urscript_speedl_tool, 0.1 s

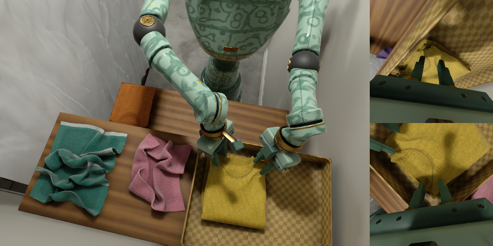R 85 740 183, 18 91 -37, -62 -19 -76, 30. L 207 740 159, -30 91 -28, 34 -17 -92, 30. Base. Camera 1202, -2 93 37, 100 3 0

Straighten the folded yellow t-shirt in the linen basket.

speedl(in_tool([0.027, 0.014, -0.056, 0.00, 0.00, 0.00]), a=5) # right
rq_move(185) # right
speedl(in_tool([-0.024, 0.004, -0.056, 0.00, 0.00, 0.00]), a=5) # left
rq_move(186) # left
set_base([0.000, 0.000, 0.00])
